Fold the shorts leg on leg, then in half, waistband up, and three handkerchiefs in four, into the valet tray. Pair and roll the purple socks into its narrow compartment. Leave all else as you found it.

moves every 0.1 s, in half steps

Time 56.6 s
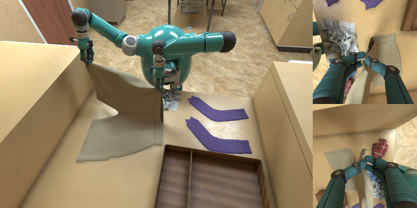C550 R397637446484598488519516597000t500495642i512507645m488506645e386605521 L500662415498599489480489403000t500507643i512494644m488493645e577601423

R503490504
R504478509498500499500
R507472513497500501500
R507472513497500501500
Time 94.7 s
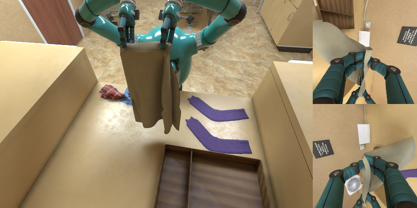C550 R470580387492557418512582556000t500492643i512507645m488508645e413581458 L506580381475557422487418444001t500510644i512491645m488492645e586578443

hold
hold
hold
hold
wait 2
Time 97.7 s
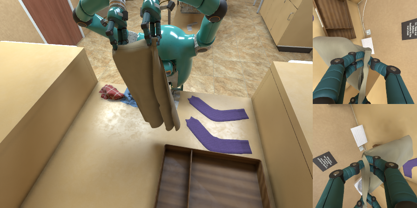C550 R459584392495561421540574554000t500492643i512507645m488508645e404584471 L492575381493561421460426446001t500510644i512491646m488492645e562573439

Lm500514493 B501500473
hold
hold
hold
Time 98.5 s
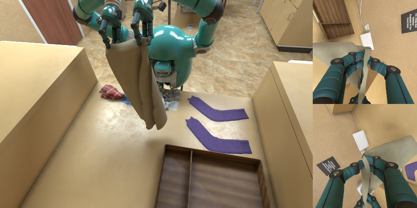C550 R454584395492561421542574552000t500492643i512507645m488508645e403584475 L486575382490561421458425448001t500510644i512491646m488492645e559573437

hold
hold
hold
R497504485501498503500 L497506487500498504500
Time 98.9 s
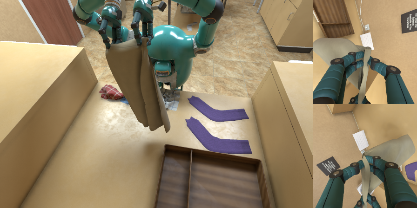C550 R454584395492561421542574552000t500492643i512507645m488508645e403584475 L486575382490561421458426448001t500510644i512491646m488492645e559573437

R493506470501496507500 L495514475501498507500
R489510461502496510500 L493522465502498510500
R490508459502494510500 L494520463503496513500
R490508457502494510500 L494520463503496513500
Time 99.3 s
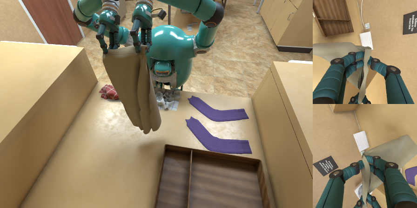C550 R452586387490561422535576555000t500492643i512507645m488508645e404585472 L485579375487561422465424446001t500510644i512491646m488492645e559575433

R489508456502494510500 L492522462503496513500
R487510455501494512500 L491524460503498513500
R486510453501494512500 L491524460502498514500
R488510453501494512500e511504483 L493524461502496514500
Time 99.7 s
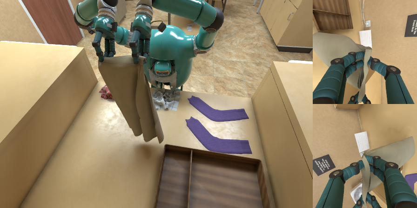C550 R449588377489562422527577558000t500492643i512507645m488508645e406587467 L483584367483562423473422443001t500510644i512491646m488492645e559579429

R488510453501494512500e514502482 L493522461502496514500
R489508456501494512500 L493522461503496513500
R490508454501494512500 L492522462503498513500
R489510456500494509500 L492524462503498513500
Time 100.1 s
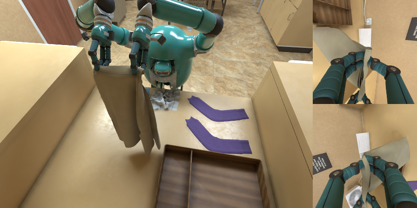C550 R446590367487562423517578560000t500492643i512507645m488508645e409588462 L481590358479562424482421441001t500510644i512491646m488492645e559583425

R488510458500496509500 L494522463503496513500
R488508462500496509500 L494518468501496512500
R492506467500496509500 L495516470502498510500
R495504479 L497510483
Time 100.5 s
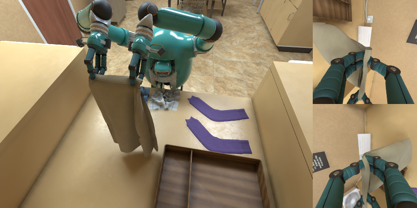C550 R444592359486562423510579561000t500492643i512507645m488508645e412590458 L480594351476561425490421439001t500510644i512491646m488492645e558587421

R499500493501498503500
R499498502
hold
hold
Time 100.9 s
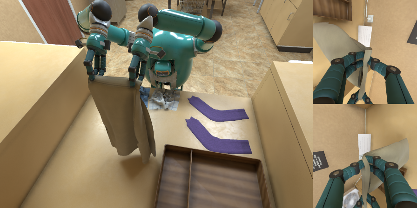C550 R444593358486562423509578561000t500492643i512507645m488508645e413590457 L480594351476561425491421439001t500510644i512491646m488492645e558588421

hold
hold
L500498500499500502500
hold
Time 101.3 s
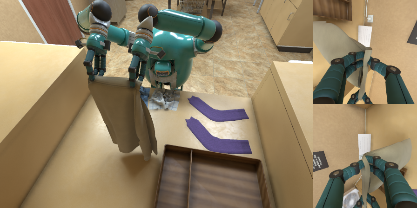C550 R444593358486562423509579561000t500492643i512507645m488508645e413590457 L480594350475561425491421439001t500510644i512491646m488492645e558588421

hold
hold
hold
hold
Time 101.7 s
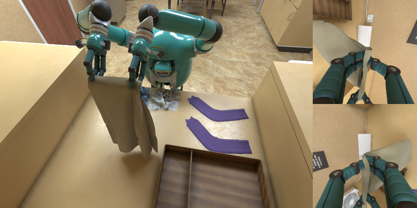C550 R444593358486562423509579561000t500492643i512507645m488508645e413590457 L479594350475561425491421439001t500510644i512491646m488492645e558588421

R500510500 L500512500
R499522497 L499524497503500499500
R497530496503500499500 L498530495
R496532496 L497528496
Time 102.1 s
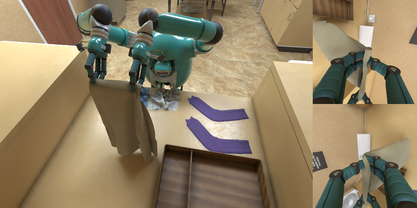C550 R443597357486562423509578562000t500492643i512507645m488508645e411591457 L479599350475562426491422438001t500510644i512491646m488492645e559589420

R496530498503500499500e492504503 L496528498502500501500
R496526500 L496526498
R496518500503500499500 L496520500503500499500
R494514499 L495514502503500499500
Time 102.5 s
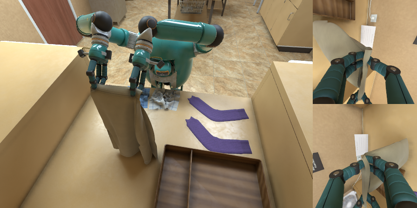C550 R443602357486564424509577563000t500492643i512507645m488508645e410593457 L479604349475563426491423437001t500510644i512491646m488492645e559591418

R493510501 L493508501
R491506504 L492506503
R488502505 L488504505
R484502505 L486502506
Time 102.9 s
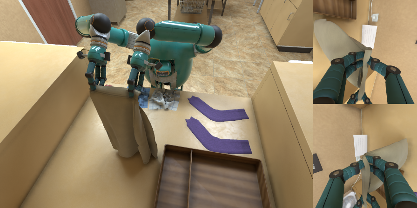C550 R441604358486564425509577564000t500492643i512507645m488508645e408594458 L477606350475564427490423436001t500510644i512491646m488492645e558592418

R479502505 L481502506
R478502509 L478502509
R475502510 L475500510
R472502511 L472500511
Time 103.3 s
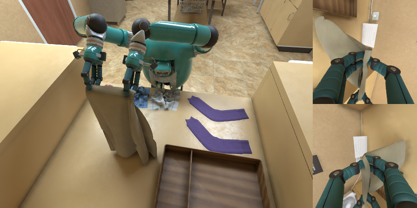C550 R436604359486564425509577564000t500492643i512507645m488508645e404595460 L472606351476564427490423436001t500510644i512491646m488492645e554592419

R470502511 L470500511
R467502512 L470500511
R469500513 L468500515
R468500515 L468500515
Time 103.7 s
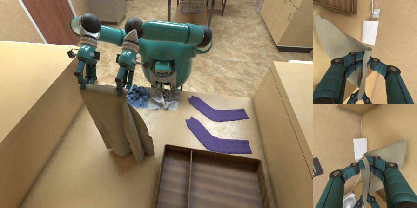C550 R430605361486564425509577564000t500492643i512507645m488508645e400596463 L466607353476564427490423436001t500510644i512491646m488492645e547592420

R468500515 L466500514
R466500514 L466500514
R466500514 L468500515
R470500514 L470498514
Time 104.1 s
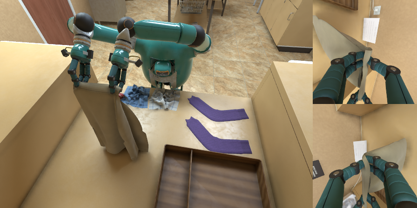C550 R422605365486564425509577564000t500492643i512507645m488508645e396598467 L458607357476564427490423436001t500510644i512491646m488492645e540592423

R482500509e493496514 L482498509
hold
hold
hold
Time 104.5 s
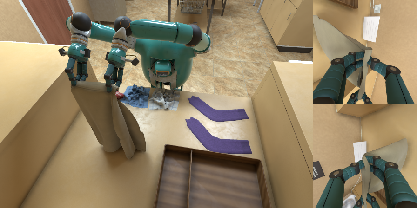C550 R420605366486564425509577564000t500492643i512507645m488508645e395597469 L456607358476564427490423436001t500510644i512491646m488492645e538592424

hold
hold
R499498502
R499496502
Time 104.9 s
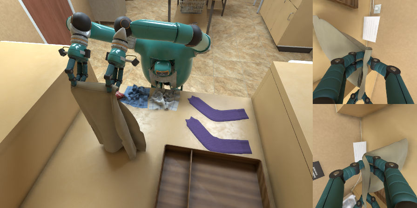C550 R420605366486564425509577564000t500492643i512507645m488508645e395598469 L456607358476564427490423436001t500510644i512491646m488492645e538592424

hold
hold
hold
hold
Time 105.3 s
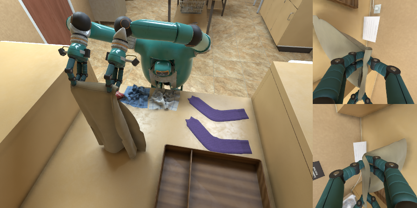C550 R420605366486564425509577564000t500492643i512507645m488508645e395597469 L456607358475564427490423436001t500510644i512491646m488492645e538592424

hold
hold
hold
hold
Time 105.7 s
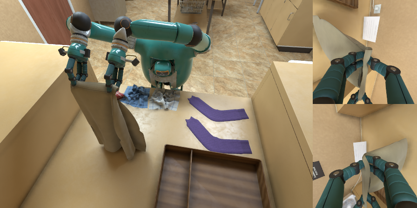C550 R420605366486564425509577564000t500492643i512507645m488508645e395597469 L456607358475564427490423436001t500510644i512491646m488492645e538592424

hold
hold
hold
hold
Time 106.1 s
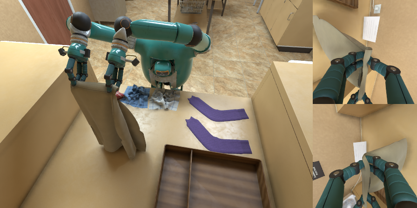C550 R420605366486564425509577564000t500492643i512507645m488508645e395597469 L456607358475564427490423436001t500510644i512491646m488492645e538592424

hold
hold
hold
hold
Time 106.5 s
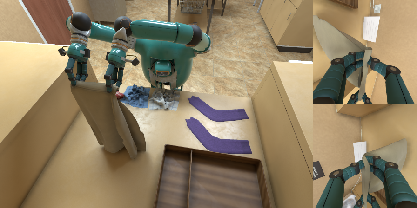C550 R420605366486564425509577564000t500492643i512507645m488508645e395597469 L456607358475564427490423436001t500510644i512491646m488492645e538592424

hold
hold
hold
hold
hold
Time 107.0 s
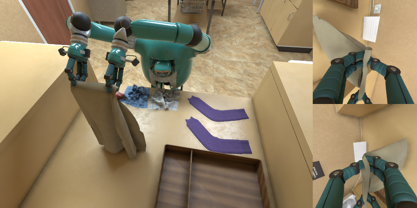C550 R420605366486564425509577564000t500492643i512507645m488508645e395597469 L456607358475564427490423436001t500510644i512491646m488492645e538592424

hold
hold
hold
hold
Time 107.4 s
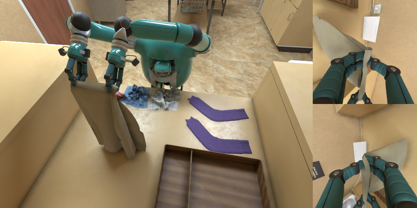C550 R420605366486564425509577564000t500492643i512507645m488508645e395597469 L456607358475564427490423436001t500510644i512491646m488492645e538592424

hold
hold
hold
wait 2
R497506501502500501500 L497508501502500501500
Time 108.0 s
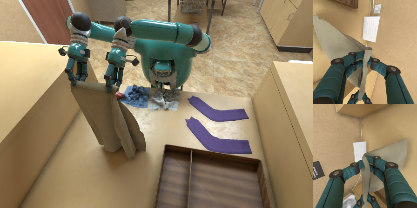C550 R420605366486564425509577564000t500492643i512507645m488508645e395597469 L456607358475564427490423436001t500510644i512491646m488492645e538592424

R493510501505500503500 L493516501505500503500
R490512502507500504500 L490518502506500505500
R489508504505500503500 L487512503504500504500t500481490
R487504504 L487508504
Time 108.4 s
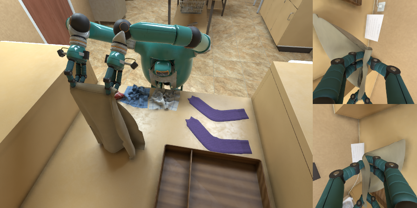C550 R418607366485567427508574567000t500492643i512507645m488508645e395598469 L453610358474566429492426433001t500509644i512491646m488492645e537594423

R484502505 L484502505
R482500504 L482500504m500515493
R481500506 L481500506
R478500507 L478500507
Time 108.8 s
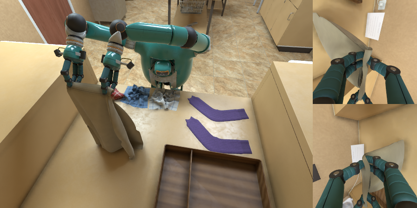C550 R414608367485567428508574567000t500492643i512507645m488508645e393599471 L449611360474566430492426433001t500509644i512491646m488492645e533595424

R478500507499500502500 L478498507
R476498508 L476500508
R476498508 L475500510
R473500509 L475498510
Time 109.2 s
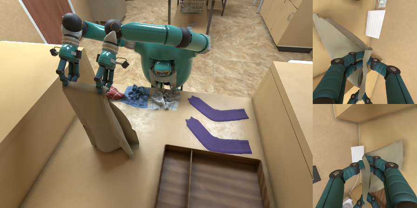C550 R408607369484567427507574567000t500492643i512507645m488508645e391600473 L444611361474566430492426433000t500509644i512491646m488492645e527596427

R473500509 L473498509
R473500509 L473498509
R476498508 L478500509
R486498506 L487500504
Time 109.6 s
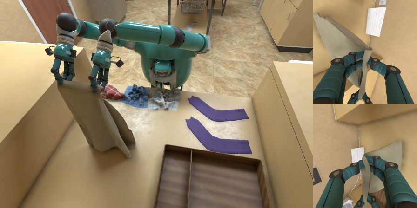C550 R403607370484567427508574567000t500492643i512507645m488508645e389601475 L439611363474566430492426434000t500509644i512491646m488492645e519598432

hold
hold
hold
hold
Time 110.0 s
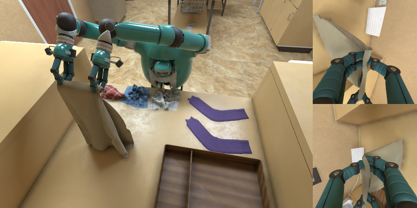C550 R403607371484567427507574567000t500492643i512507645m488508645e389601476 L439611363474566429492426434001t500509644i512491646m488492645e519598432

hold
hold
hold
hold
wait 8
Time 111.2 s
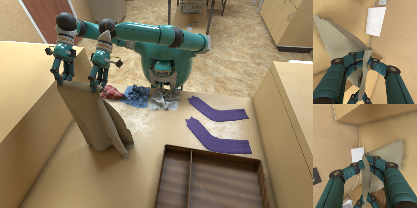C550 R403607371484567427507574567000t500492643i512507645m488508645e389601476 L439611363474566429492426434000t500509644i512491646m488492645e519598432

R496504512503500499500 L496502512503500499500
R493510523506500496500 L493506523505500498500
R489512530506502496500 L491508531506500496500
R491512531506502496500 L493508532506500496500
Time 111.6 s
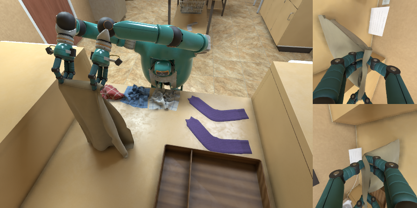C550 R401610375485570430509571569000t500492643i512507645m488508645e387602478 L437612368475569432491428431000t500509644i512491646m488492646e517598434

R493514532507500495500 L493510532507500495500
R494516530507500495500 L494512530509500496500
R495518531506500496500 L495514531509502496500
R497518532509500496500 L500516531508502497500
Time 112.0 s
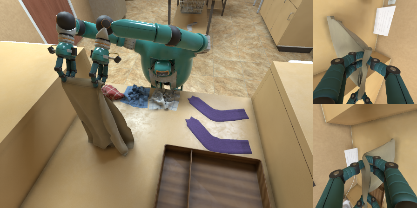C550 R400613382487574434512568573000t500492643i512507645m488508645e385603483 L436615375477574436488433427000t500509644i512491646m488492646e516598435

R499520533509500496500 L502516532508500497500
R500522531509500496500e493500523 L500518531509500496500
R501524534509500496500 L499520533509500496500
R501524534509500496500 L500522536509500496500
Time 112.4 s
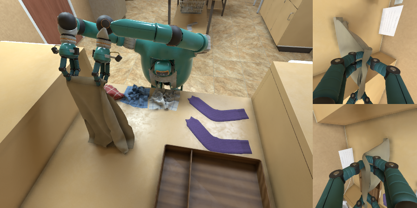C550 R400618389490578439514562577000t500492643i512507645m488508645e383604488 L436620382479578441486438423000t500509644i512491646m488492646e517597434

R501526534511500496500 L503524533509500496500t500481490
R502526532510500498500 L503524530508500497500
R502528532508500497500 L503526530508500497500
R504528531509500496500 L503526533509500496500
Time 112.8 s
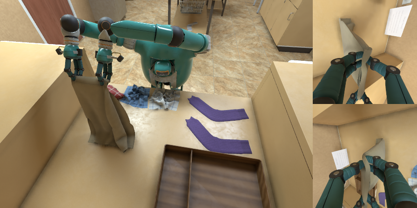C550 R401625396491582444516557581000t500492643i512507645m488508645e381606492 L437625389481582446484443419000t500509644i512491646m488492646e519597433

R504528531509500496500 L503526533511500496500i500517492
R505528530511500496500t500516492 L505526530511500496500
R505528530511500496500 L508526529511500496500
R507528530511500496500 L508526529511500496500
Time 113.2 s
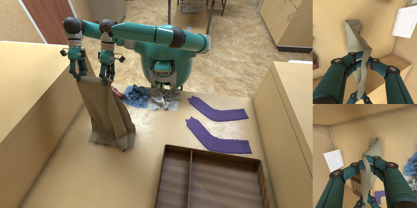C550 R402631403493586450517550585000t500492643i512507645m488508645e379608496 L438631395483586453483450415000t500509644i512491646m488492646e520598431

R506528528509500496500m500485493 L506526528510500498500
R504530527508500497500t500516491 L506526528508500497500
R507530526510500498500 L504528527509500496500
R505528525510500498500i500486493 L505528525511500496500
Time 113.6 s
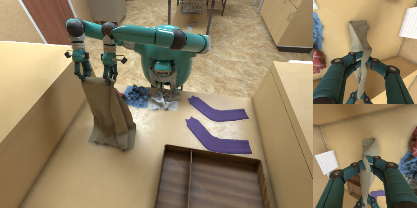C550 R404637409495590456518544588000t500492643i512507645m488508645e378610499 L439637401485590458482456412000t500508644i512491646m488492646e522599429

R505528525509500496500 L505528525510500498500
R505528525509500496500 L506526523508500497500
R504526522508500497500 L504524522508500497500
R503524521508500497500 L504524522508500497500
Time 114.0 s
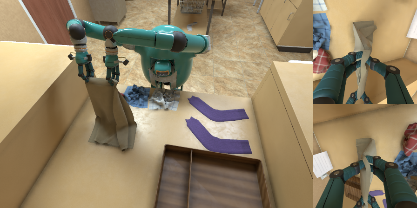C550 R404643414497592461519538590000t500492643i512507645m488508645e377611502 L440643406487592464481462409000t500508644i512491646m488492646e522601427

R503524520508500497500 L503524520508500497500
R504522518507500499500 L503522517508500497500
R504514511504500500500 L504514511
R500504504503500499500
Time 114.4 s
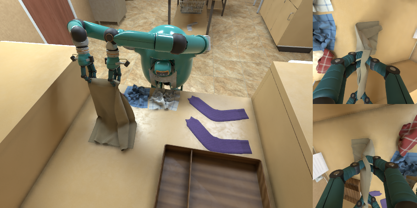C550 R405647417498594465520535592000t500492643i512507645m488508645e377612503 L441647410488594468480466408000t500508644i512491646m488492646e522603426

R500500500
hold
hold
hold
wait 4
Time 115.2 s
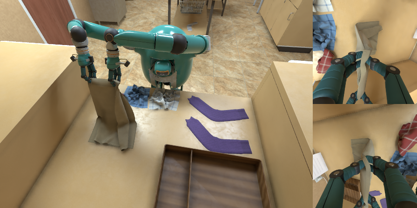C550 R405647417498594466520534592000t500492643i512507645m488508645e377612503 L441647409488594468480466408000t500508644i512491646m488492646e522603426

R497486492495500502500 L497484492495500502500
R496472482490500502500 L496470482490500502500
R497464476490500502500 L497464476490500502500
R497466474490500502500 L497464474489500504500
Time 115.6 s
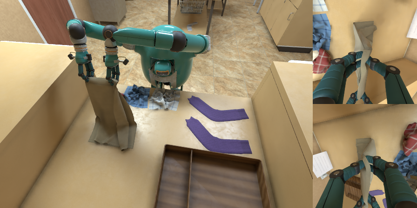C550 R404641413497592460519540590000t500492643i512507645m488508645e377611502 L440641405487592462481461410000t500508644i512491646m488492646e522601428

R497464474489500504500 L497464474487500503500
R497464474487500503500 L497462474487500503500
R496462473487500503500 L497462474487500503500
R497462471487500503500e507486490 L497462470487500503500
